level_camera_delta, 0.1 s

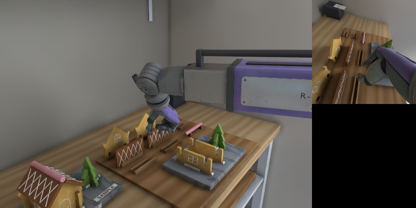R -7 390 747, -37 92 15, 80 24 54, 10, tips 15 27 122, 15 68 123, 6 36 87, -9 31 79, -18 32 70. Base. Camera 506, -1 37 93, 100 2 0

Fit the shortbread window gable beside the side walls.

R481495506485514502501t500500500i500500500m500499500r500500499l500500500 B500500500
